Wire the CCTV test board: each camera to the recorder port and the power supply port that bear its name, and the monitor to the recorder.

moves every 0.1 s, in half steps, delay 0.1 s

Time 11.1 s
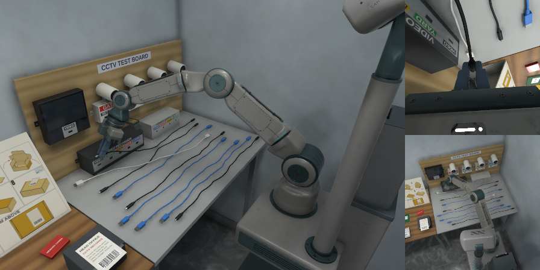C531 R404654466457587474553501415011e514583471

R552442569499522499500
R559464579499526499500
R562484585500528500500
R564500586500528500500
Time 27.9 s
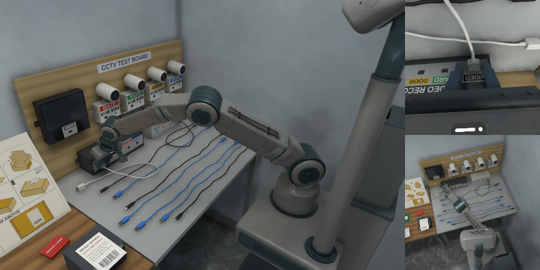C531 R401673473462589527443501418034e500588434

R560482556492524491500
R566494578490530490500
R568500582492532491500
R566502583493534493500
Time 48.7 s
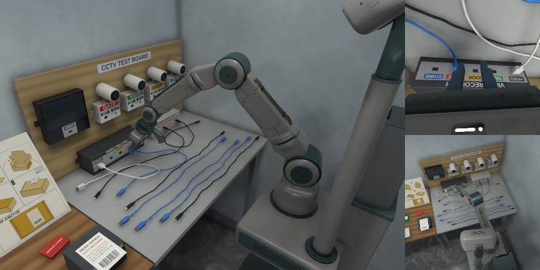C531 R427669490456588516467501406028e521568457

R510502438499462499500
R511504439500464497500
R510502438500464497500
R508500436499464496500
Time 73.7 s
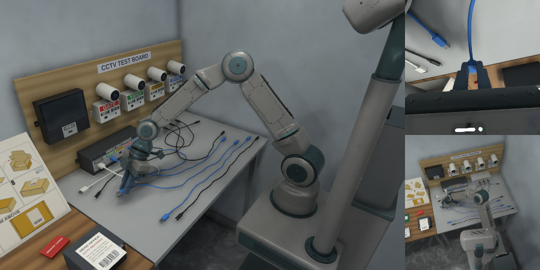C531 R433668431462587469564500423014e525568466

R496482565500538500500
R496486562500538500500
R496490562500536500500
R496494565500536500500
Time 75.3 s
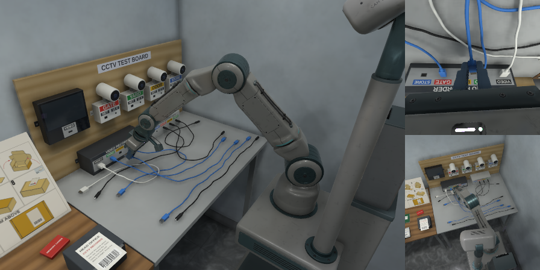C531 R425672486456587523454500411014e516569446

R471526536500522500500
R471518528503512500500
R484508518
R496502504500500500500
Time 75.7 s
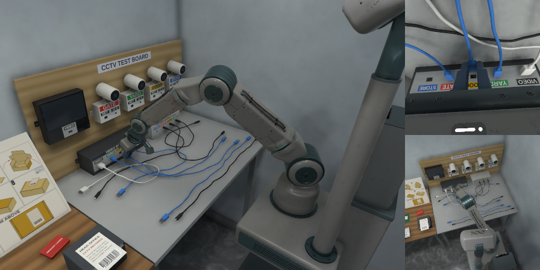C531 R419677492460587528444501417014e509577444

hold
hold
hold
R493498507
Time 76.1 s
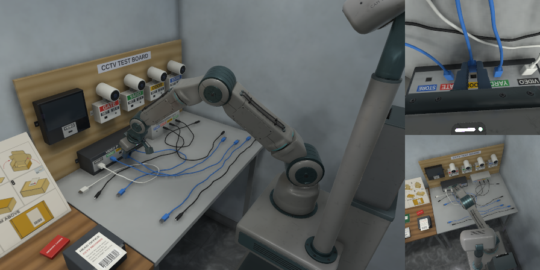C531 R419676492459587528444501417014e509577445

R487496512500500503500
R486498511
R487500507
R487500507
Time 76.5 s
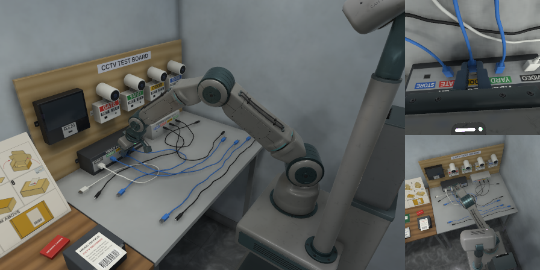C531 R416676494459587528444500417014e508578446

R487498510
R486500511
R483500511
R480500514
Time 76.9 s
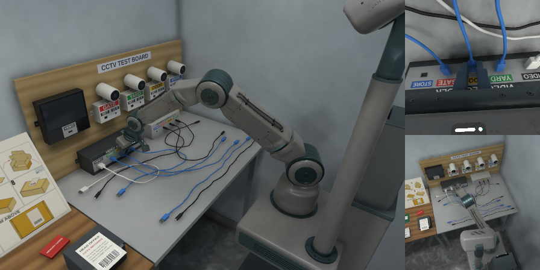C531 R415676495459587527444500417014e507580448

R477500517
hold
R481500512
R483500514
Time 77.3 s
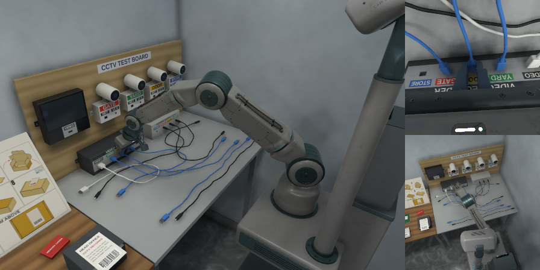C531 R414676496460588527444500417014e506581448

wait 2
R491500508501500501500
R499500501500500500514
R500500500
hold
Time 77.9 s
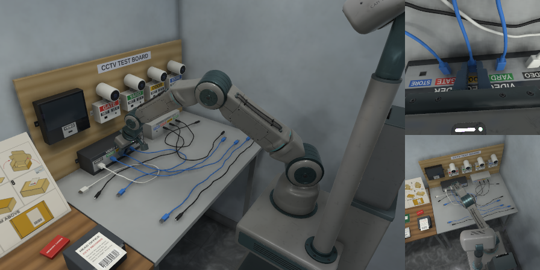C531 R414676496460588527444500417028e506581448

R501500499
R503496497
R510480490500498500500
R522466479500494500500
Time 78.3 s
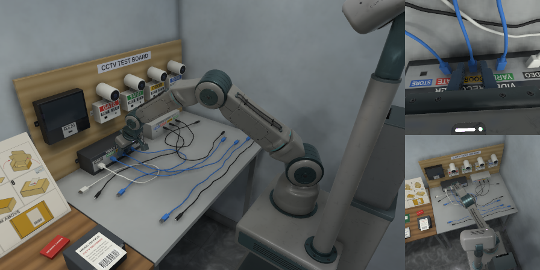C531 R415674495460588527444500417028e508579448

R536466460500484500500
R543476444499474499500
R544488439499466496500
R541496438499464496500
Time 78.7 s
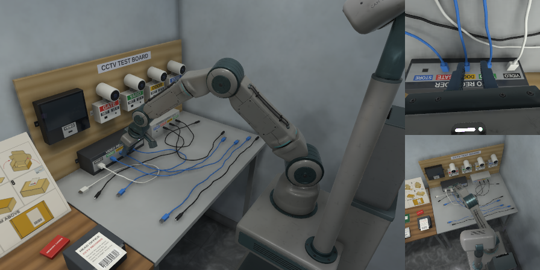C531 R422669486457588520457500410028e515571447

R539500437497464497500
R542502437499462499500
R542502437500462497500
R541502436499464496500
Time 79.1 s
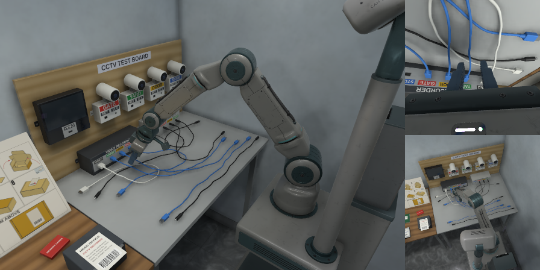C531 R432669470455589506488500401028e526562452

R541502436499464496500
R542502437500464497500
R542502437500462497500
R544500436500462497500
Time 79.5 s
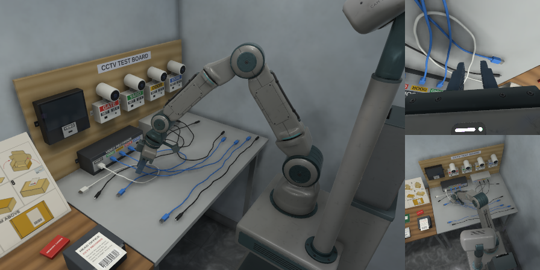C531 R442669456457590494516501401028e533559456

R545500437499464496500
R544498436500464497500
R544498436500464497500
R545500434501464496500
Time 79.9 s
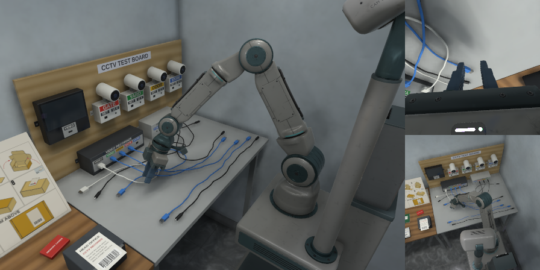C531 R450669444461591484539500408028e537557458

R545500434501462496500
R545498434500462497500
R546498436500464497500
R546500436501464499500
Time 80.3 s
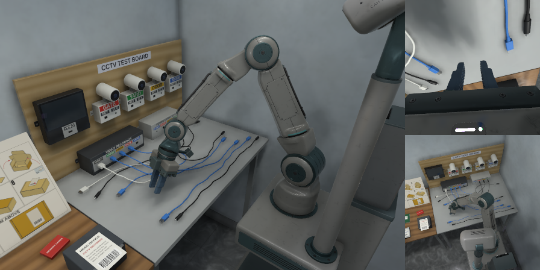C531 R460669430469592475563500422028e541555459

R544502439501466499500
R536506445501468499500
R528514459501476499500
R519518473500486497500
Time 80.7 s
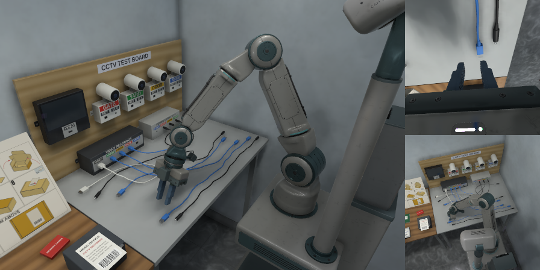C531 R469670417477592470580501441028e542554458

R509512489499492499500
R501504499500498500500
R500500500
hold
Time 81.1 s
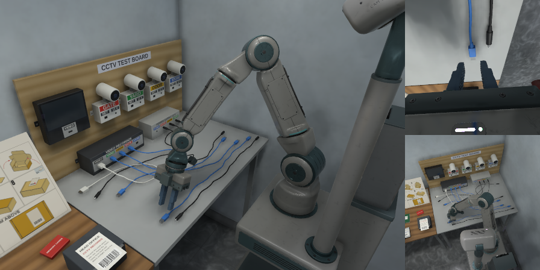C531 R471672415479593469583500444028e540555458

R499502501
R497512500494500503500
R497524497489498508500
R499540496484498510500
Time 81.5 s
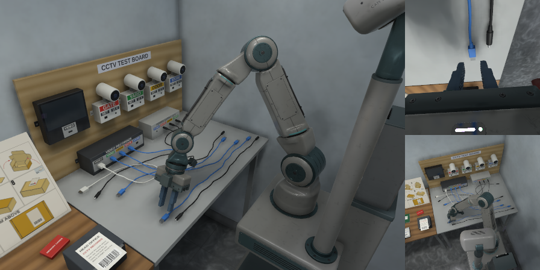C531 R471674415478591466583500444028e540556460

R499550496484498510500
R499544499
R501530499497500503500
R501516499
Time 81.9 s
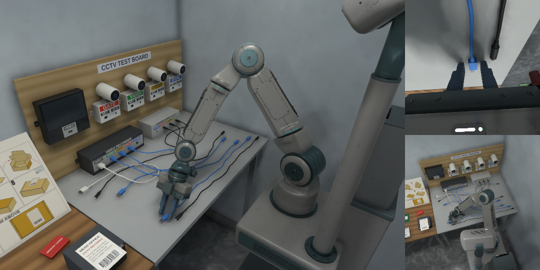C531 R470684414473587458584500445028e533565471

R500506500
R500506500500500500472
hold
R499504501
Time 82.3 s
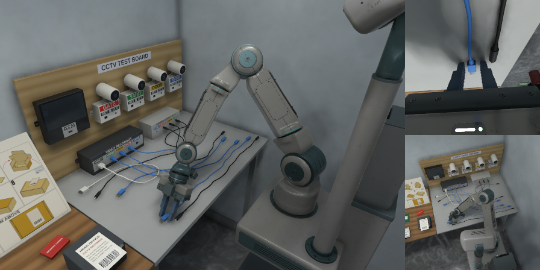C531 R471684413473586457584500446014e533566472

hold
hold
hold
R484492510
R471480519
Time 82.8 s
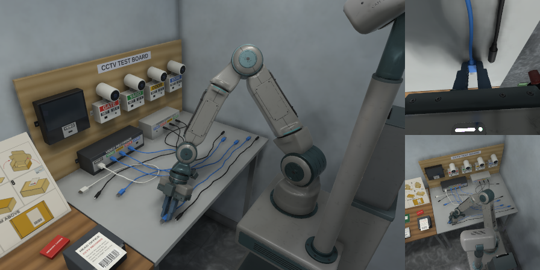C531 R471684413473586457584499446014e533566472

R456472535500502500500
R438470551500504500500
R431466564500510500500e501504510
R435460571500516500500e507498504
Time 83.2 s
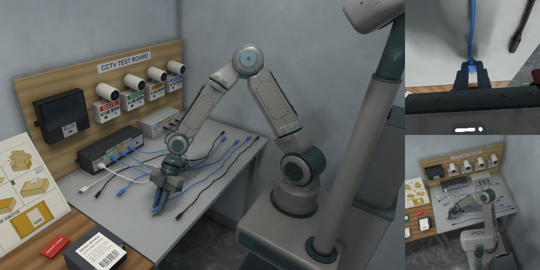C531 R461679421472587458583500444014e534566474

R449456574500522500500
R462456581500530500500
R477458580500534500500
R489466575501536501500
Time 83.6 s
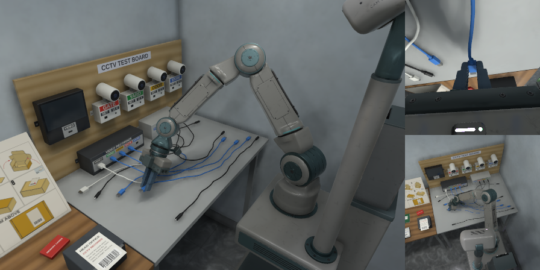C531 R449668439465587465570500429014e539563474

R494474572501536501500
R497480569500536500500
R499486571500536500500
R500488569500536500500
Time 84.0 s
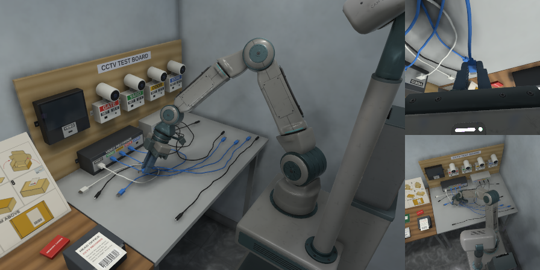C531 R448663453457587474551500414014e543560472

R499492568500538500500
R496496568500536500500
R496500568500536500500
R495502569500536500500
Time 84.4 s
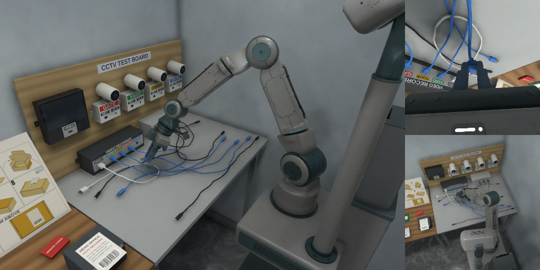C531 R447662468452587487526499403014e545557469

R493506568501536501500
R492510566501536501500
R490512565500536500500
R489514566501536499500
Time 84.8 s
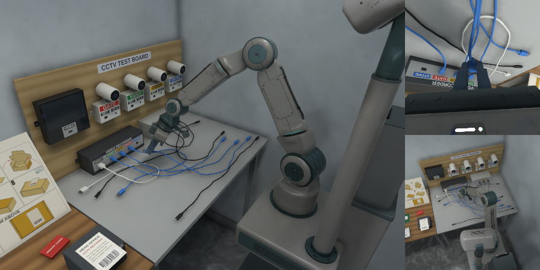C531 R445663485449586502495499400014e540558465

R489520563501536499500
R486522561500538500500
R482526559501538501500
R478530558501536501500
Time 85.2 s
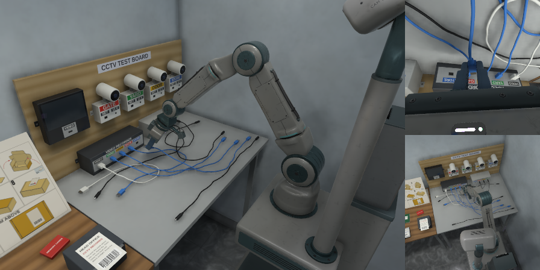C531 R443667497452587514471499404014e534561462

R474534553500532500500
R469534549500530500500
R468526539501520499500
R470514526503510500500
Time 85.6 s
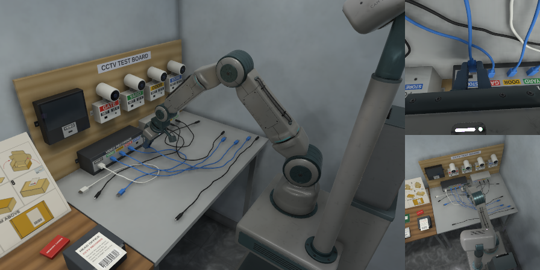C531 R437674509457587526448499415014e521569459

R484506515
hold
hold
hold
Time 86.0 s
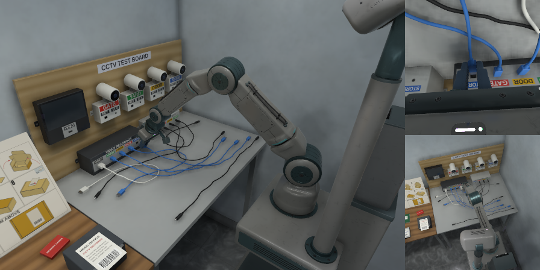C531 R433676513458586529444500417014e517573458

R493498507
R487496512497500500500
R486498511
R489500508
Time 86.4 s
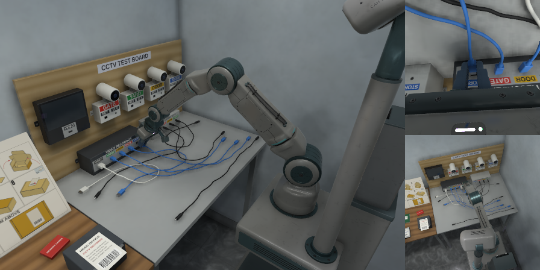C531 R431676515458587528444499417014e516574460

R487500507
R487500510
R486498511
R483498511
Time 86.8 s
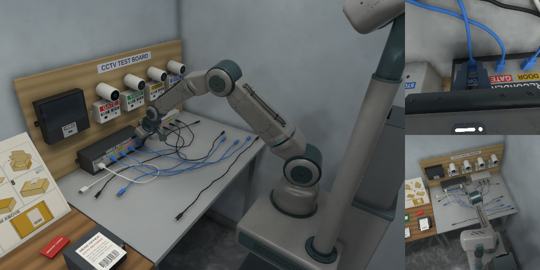C531 R429676516459587527444499417014e515576461

R480498514
R480500514
R481500512
hold
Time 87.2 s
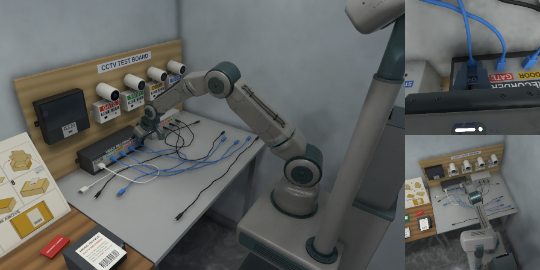C531 R428676516460588526444500417014e514578462

hold
R491500506501500501500
R499500501500500500514
R500500500
R501502499
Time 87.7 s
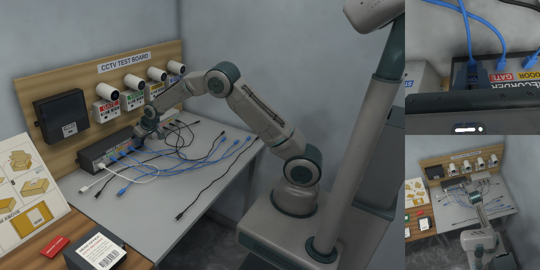C531 R427676517460588526444500417028e514577462

hold
R503496497
R513480490500498500500
R523466478500494500500
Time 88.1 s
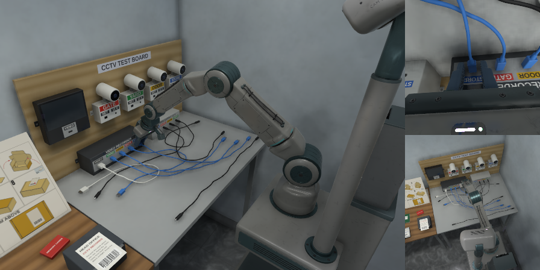C531 R428676516460588526444500417028e514577462

R533464457499484499500
R539476434497474497500
R541488424499466499500
R541496422499464499500
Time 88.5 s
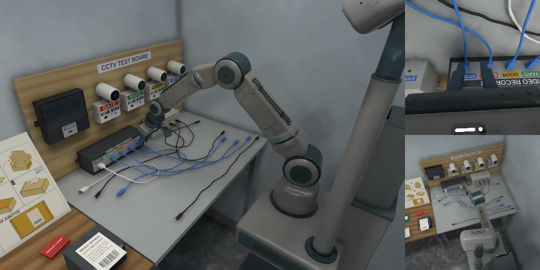C531 R434669507458588521454499411028e523568460

R538500421499462496500
R538500421499462496500
R540502420499464496500
R540502420499464499500
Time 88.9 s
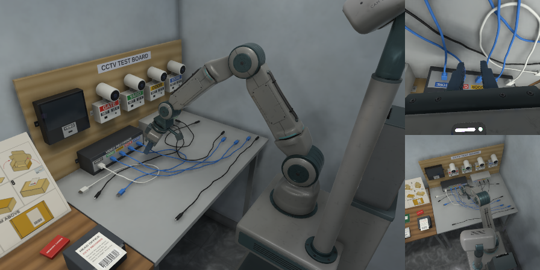C531 R443669490456589508481500402028e533561462

R540500420499462499500
R541500422499462496500
R541500419499464496500
R541502419500464497500
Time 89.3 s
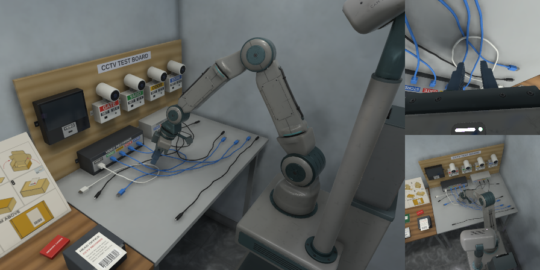C531 R452669472457590495509499400028e541557463

R542500420500462497500
R542500420500462497500
R542498420500464497500
R544498419500464497500
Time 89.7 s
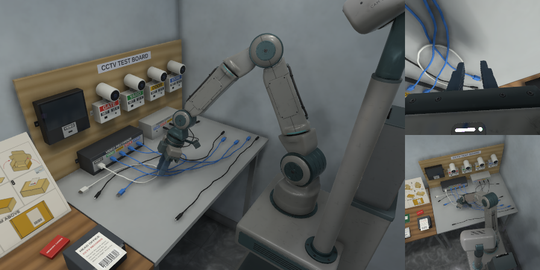C531 R463669452462591483540500408028e548553462

R544498419500462497500
R544498419501462499500
R544498419501464499500
R544498419501464496500
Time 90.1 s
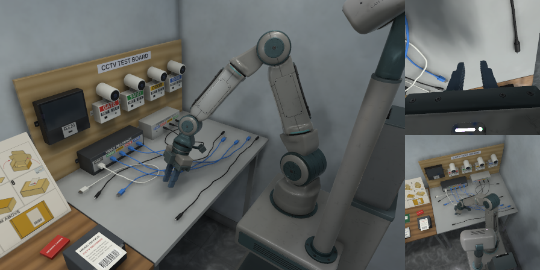C531 R471669437468592475561500421028e551552461

R541502424501464496500
R537506431501468499500
R526512450500476500500
R518518469500486500500
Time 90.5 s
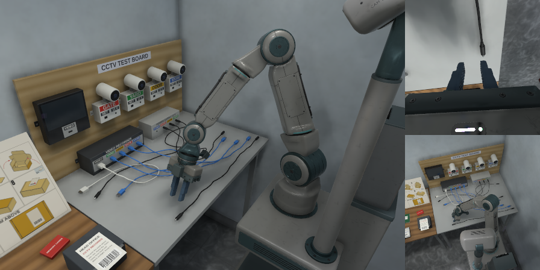C531 R480669421477593470580500439028e551551458

R507512485500492500500
R503504494
hold
hold
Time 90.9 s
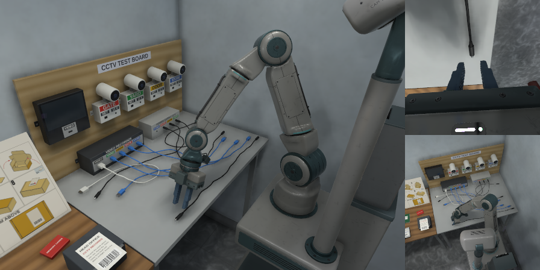C531 R483671416480593468584500446028e549551458

R499514499494502503496
R497528497487502507495
R496544499484500510500
R496550499487500510500
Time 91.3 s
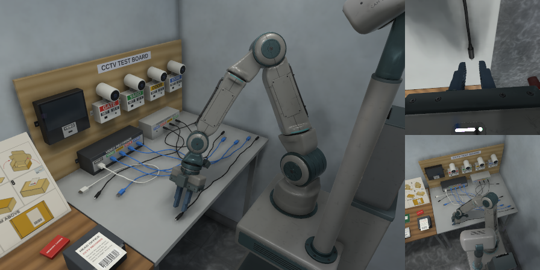C531 R482676416476590463584499445023e546554463

R499544499491500506500
R500532500
R500518500
hold
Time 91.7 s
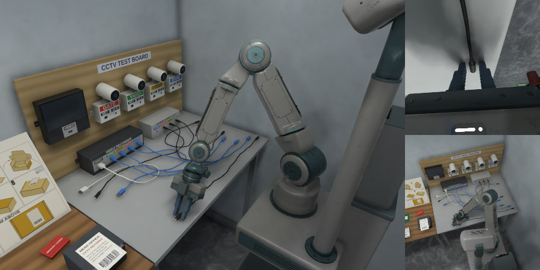C531 R482683416473587458584499445023e539562473

R500504497
hold
hold
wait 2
R499500501499500501477
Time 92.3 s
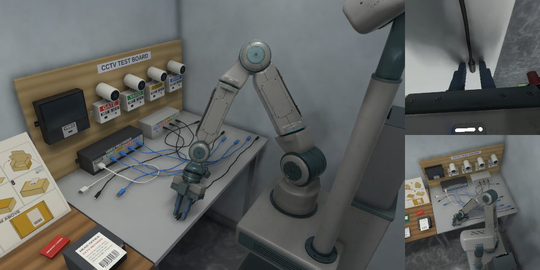C531 R482684415473587458584499445023e539562473

R497502500
hold
R500502500501500501500
hold
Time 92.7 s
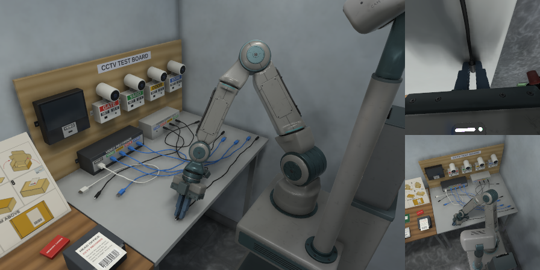C531 R482684415473586457584499445010e539563474

hold
hold
hold
R489490508
R471478519
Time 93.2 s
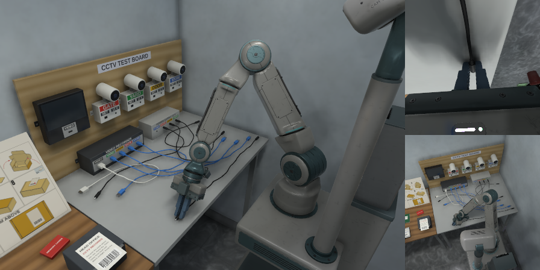C531 R482684416472586458584500445010e539563473

R450472537
R433474554500504500500
R425470567500508500500
R428464572500510500500
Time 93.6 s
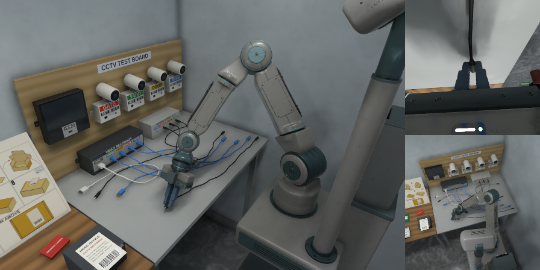C531 R467677427471586459582500443010e541564477

R438458579500516500500
R450456587500522500500
R466454591500530500500
R479456593500534500500
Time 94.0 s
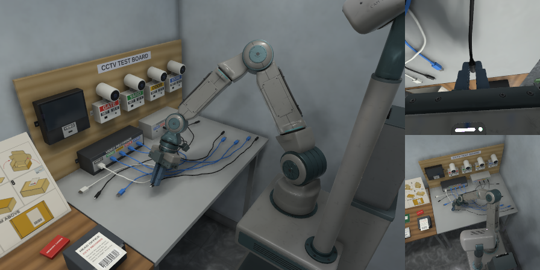C531 R457669443467587463574500433010e543563478

R488464592500536500500
R497474589501538501500
R501482585501538501500
R503486584500538500500
